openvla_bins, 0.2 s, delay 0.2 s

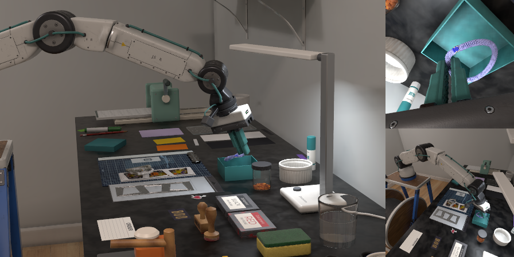R 139 60 1771, 38 89 27, -82 19 55, 6. Camera 519, -3 -98 -22

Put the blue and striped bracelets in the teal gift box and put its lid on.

128 140 131 128 128 128 0
